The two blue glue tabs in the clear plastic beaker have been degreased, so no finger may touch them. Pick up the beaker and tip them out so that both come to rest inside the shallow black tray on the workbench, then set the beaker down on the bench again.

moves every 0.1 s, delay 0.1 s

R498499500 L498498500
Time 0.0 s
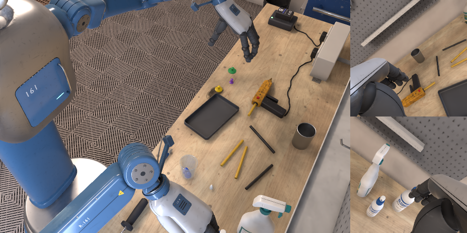C552 R511725334500600500586500448136t521485675i530648677m506649678r482650673l460647646e396706291 L555723510500600500415500552136t521515675i530352677m506351678r482350673l460353646e464719595

hold
Li501500500m501500500r500515502l500503502
Li503500500m502500500r501559491l502532509
Lm503500500r502584458l509576494
Li503499500r503571425l510586454
Lr501532434l506554436
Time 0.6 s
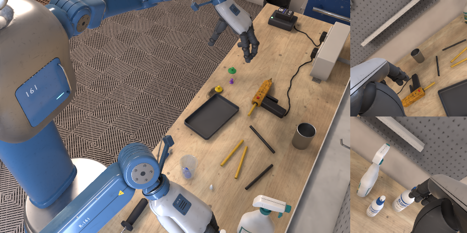C552 R511725334500600500586500448136t521485675i530648677m506649678r482650673l460647646e396705291 L555723510500600500415500552136t521516675i533351677m509351678r484437630l468430638e464719595

Lr501506465l501514451
Lr501500491l501499482
Li500501500r501500497l501499491
L496501495499500500500t500496501i500504501m500504500
L492503489498499500500t500493501i500506500m500507500
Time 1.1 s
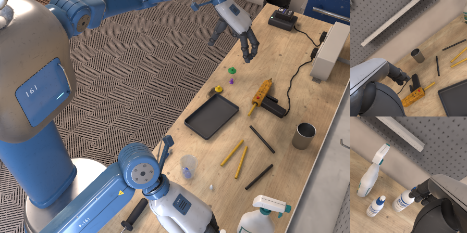C552 R511725334500600500586500448136t521485675i530648677m506649678r482650673l460647646e396705291 L555723509500600500415500552136t521515675i534357679m509352678r486443594l470445586e464719595

L487506480496499501500t500490501i500506499m500510500
R498499499 L482508471494499502500t500490501i500506499m500511500
L478512463493498504500t500490500i500507499m500511500
L475514458492498504500t500490500i500509500m500511500
L474515456490497504500t500490500i500509500m500505500
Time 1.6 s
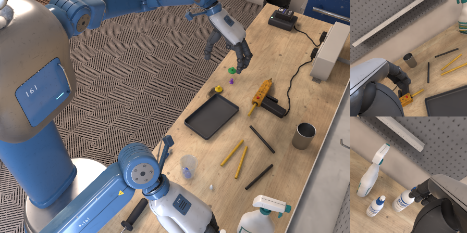C552 R510725334500600500586500448136t521485675i530648677m506649678r482650673l460647646e396705291 L546729493496599490413501549108t522498677i533369678m509369678r486443594l470445585e464723593

L473515455489497504500t500496500i500505500m500505500e500513494
L473516455488497505500t500499500i500501500m500501500
L474516456488497505500t500493500i500503500m500505500r500499498l501499498
L474517456487497505500t500499500i500501500m500502500r500499500l501500500
L474517456486497506500t500497500i500503500m500502500
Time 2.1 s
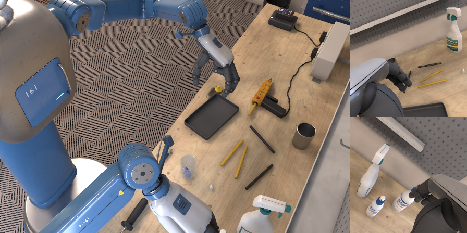C552 R511725334500600500586500448136t521485675i530648677m506649678r482650673l460647646e396705291 L533738468489595471410503544094t522490677i533375678m509375678r486443592l470444584e464731588

L474518456485496506500t500502500i500499500r500500501l500500501
L475519456484496506500
L476520457483496507500i500499500
L477520459483495507500
L479520463482495507500
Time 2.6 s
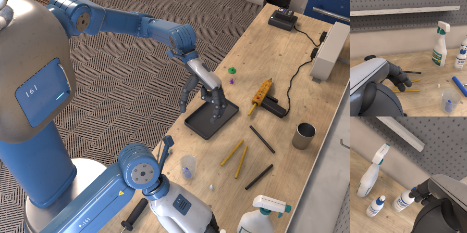C552 R511725334499600500586500448136t521485675i530648677m506649678r482650673l460647646e396705291 L521748444481582446407503537096t522492677i533374678m509375678r486443593l470444585e457751577

L482519468482495507500
L486518475483495507500
L490515481485495507500
L493511487488496505500
L496508492492497503500
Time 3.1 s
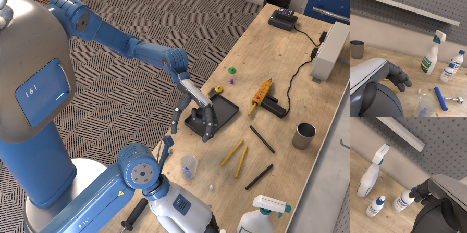C552 R510725334500600500586500448136t521485675i530648677m506649678r482650673l460647646e396705291 L515756431477561424404500529096t522492677i533374678m509375678r486443593l470444585e438769566

L497504496495498502500
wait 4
L499499500
hold
L498498500
hold
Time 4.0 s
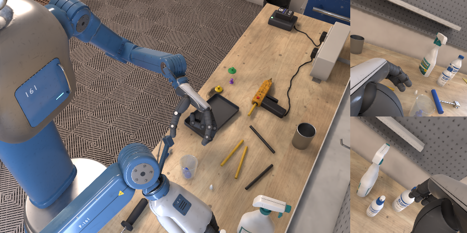C552 R510725334500600500586500448136t521485675i530648677m506649678r482650673l460647646e396706291 L515757429477557421404500528096t522492677i533374678m509375678r486443593l470444585e435771565

hold
L499500499
L499504494
L499509488
L500515481
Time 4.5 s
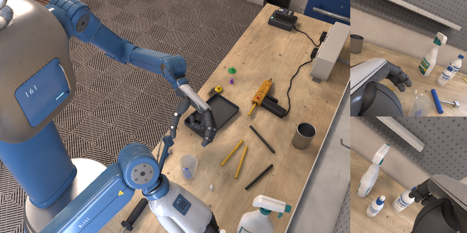C552 R510725334500600500586500448136t521485675i530648677m506649678r482650673l460647646e396706291 L515759427477557421404500528096t522492677i533374678m509375678r486443593l470444585e435772563

L500519476
L499519475
L498517477t500499500i500502500m500502500
L498513481t500496500i500505500m500505500
L497510484
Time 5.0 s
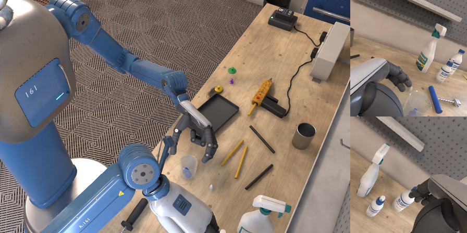C552 R511725334500600500586500448136t521485675i530648677m506649678r482650673l460647646e396705291 L515768415477557421404500528093t522491677i533377678m509377678r486443593l470444585e435778553

L496507487t500496500i500505500m500505500
L496504489t500496500
L497501493t500494500i500503500m500503500r500500499l500500499
Lt499500500i500501500m500501500r500500501l501500500
Lt500499500i500501500m500501500
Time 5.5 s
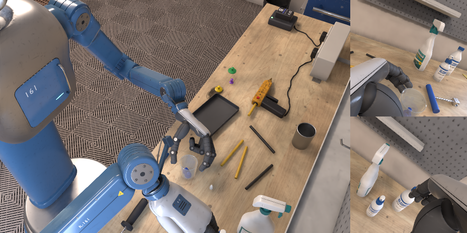C552 R510725334500600500586500448136t521485675i530648677m506649678r482650673l460647646e396705291 L514770410477557421404500528081t521485677i533382678m508382678r486443593l470444584e434781548

Lt500501500m500499500r500500501
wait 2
Lt500497500i500503500m500504500
L499500500t500494500i500507500m500508500
Lt500490500i500510500m500511500
L499499500t500489500i500511500m501511500
Lt500490500i500511500m501511500
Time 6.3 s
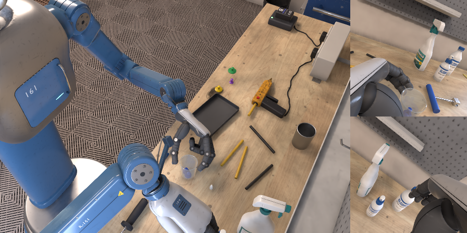C552 R510725334500600500586500448136t521485675i530648677m506649678r482650673l460647646e396706291 L514771410477558421404500528065t522478677i533390678m508391678r486443594l470444585e434781548

Lt500490500i500505500m500505500
Lt500499499i500500499m500500499
Lt500495499i500501500m500501499r500500498l500500498
Lt501492498i500504499m500504498r500500496l500500496
Lt501491499r500500496l501500496
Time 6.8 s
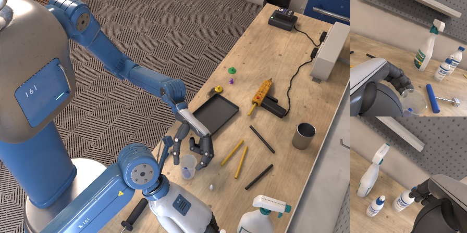C552 R510725334500600500586500448136t521485675i530648677m506649678r482650673l460647646e396706291 L514771410477558421404500528059t521474677i534394678m509395678r486443593l470444584e434781548

L499496500t501490499i499507499m499507499r500500496l501499496
L499491501r500500496l501499496
L499485501m500506499r500500496
L499480500m500505499r500499496l500499497
L499478500r500499496l500499497
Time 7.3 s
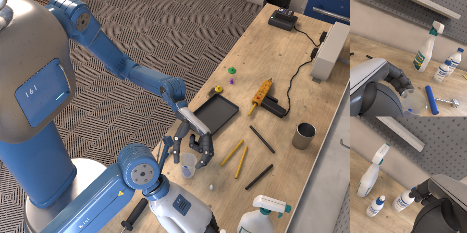C552 R510725334500600500586500448136t521485675i530648677m506649678r482650673l460647646e396705291 L514767411477557421404500528057t521475677i533396678m509396678r486443586l470443578e437780548

L499482500
L499489500r499499496l500499497
L499495500
hold
Lr500498498l500499499
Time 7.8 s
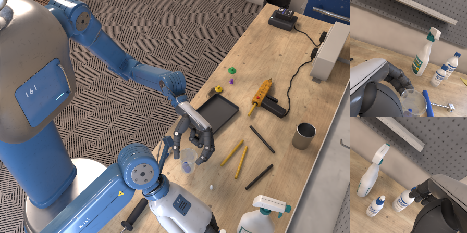C552 R510725334500600500586500448136t521485675i530648677m506649678r482650673l460647646e396706291 L514761411477558421404500528057t521475677i533396678m509396678r486442581l469441573e439780547

hold
L499498502501500499500
L501496506504501498500
L505493513507502496500
L509491522511502494500
L514491532514503493500
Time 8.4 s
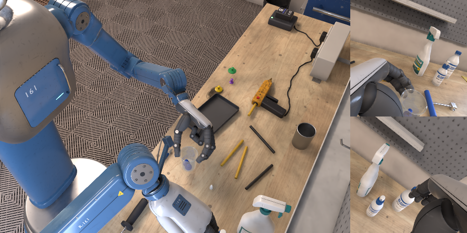C552 R510725334500600500586500448136t521485675i530648677m506649678r482650673l460647646e396706291 L516760414479564426404502529057t521475677i533396678m509396678r486440580l469440572e445776551

L518491541517504492500
L521492548517504491500
L521494550517504491500e523463535
L521495550517504492500
L521496550517503492500
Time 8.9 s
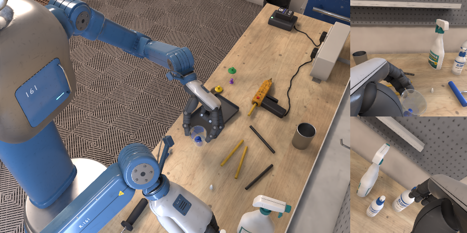C552 R511725334500600500586500448136t521485675i530648677m506649678r482650673l460647646e396706291 L526757439486585449407506536057t521475677i533396678m509396678r486440579l469440572e457757570

L521497550517503491500
L520499549518504491500
L520499546518504491500
L518500543518504491500
L515502538519503491500
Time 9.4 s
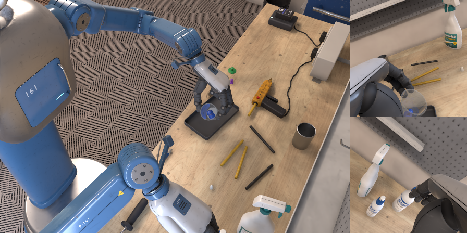C552 R511725334500600500586500448136t521485675i530648677m506649678r482650673l460647646e396706291 L538757465498597477410508544057t521475677i533396678m509396678r486440579l469440572e460738586

L513503534519503491500
L511504528519503491500
L508506522518504491500
L505508516518504491500
L502510511518504491500
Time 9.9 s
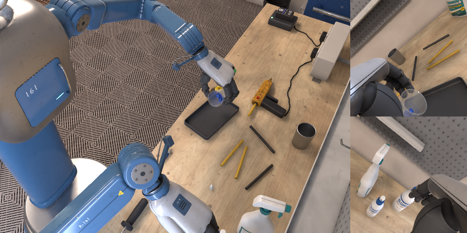C552 R511725334500600500586500448136t521485675i530648677m506649678r482650673l460647646e396706291 L545760482513599509415507552057t521475677i533396678m509396678r486440579l469440572e464725592

L500510506518503490500
L499511502518504490500
L498511499518504491500
L497510497518504491500
L496508496517504491500
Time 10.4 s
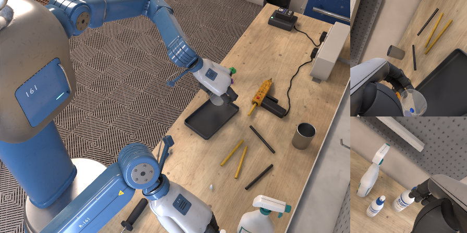C552 R511725334500600500586500448136t521485675i530648677m506649678r482650673l460647646e396706291 L547766486530587539419502558057t522475677i533396678m509396678r486440579l469440572e473725586

L496506497516503492500
L496504498514503493500
L496503497511503494500
L497501498509502495500
L498500499508501496500
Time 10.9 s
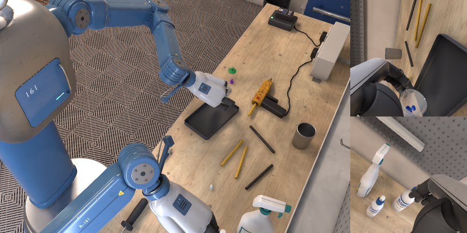C552 R511725334499600500586500448136t521485675i530648677m506649678r482650673l460647646e396705291 L546768486543571557422497562057t522475677i533396678m509396678r486440579l469440572e476732579

L498500499508501496500
L498501499508502496500
L498501498508502496500
L498501499508502496500
L498500499508502496500
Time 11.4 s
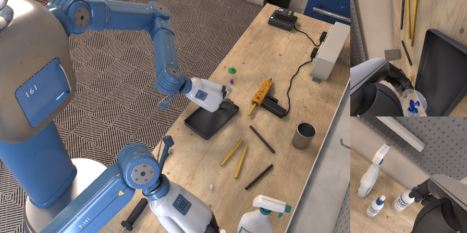C552 R511725334500600500586500448136t521485675i530648677m506649678r482650673l460647646e396706291 L546768486549559565423494564057t522475677i533396678m509396678r486440579l469440572e477736575

L498500499508502496500
L497500499508501496500
L497500499507501497500
L498499499505501498500
hold
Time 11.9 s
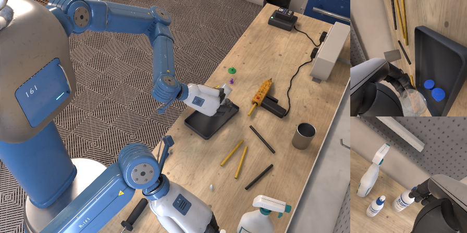C552 R511725334500600500586500448136t521485675i530648677m506649678r482650673l460647646e396706291 L546768486554546570424489565057t522475677i533396678m509396678r486440579l469440572e478739572

hold
hold
hold
L499498500497499501500
L499496500494499502500
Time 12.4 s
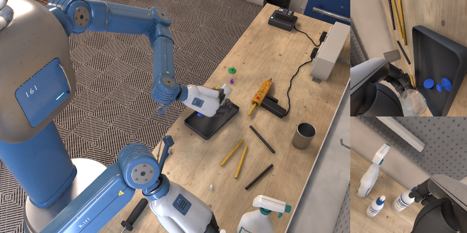C552 R511725334500600500586500448136t521485675i530648677m506649678r482650673l460647646e396706291 L546768486554546571424489565057t522475677i533396678m509396678r486440579l469440572e478739572

L499493500490498504500
L499491500488497506500
L499489498485497508500
L497488495483497509500e501490507
L496486493482496509500
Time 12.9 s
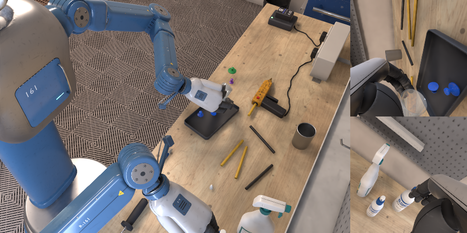C552 R511725334500600500586500448136t521485675i530648677m506649678r482650673l460647646e396706291 L546766485545565561423495563057t522475677i533396678m509396678r486440579l469440572e477735576

L495486491483496509500
L494487487483496508500
L493488484483497508500
L491488481482497509500
L490488479482496509500
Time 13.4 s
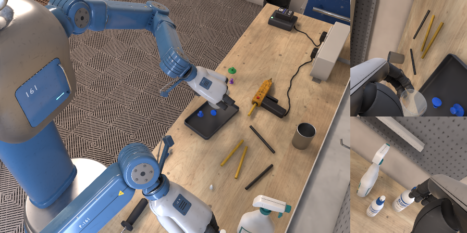C552 R511725334500600500586500448136t521485675i530648677m506649678r482650673l460647646e396706291 L543761477530587539419502559057t522475677i533396678m509396678r486440579l469440572e476735577

L488489476483496508500
L487490473483496508500
L486490471483496509500
L486491469483497509500
L485492467483497508500
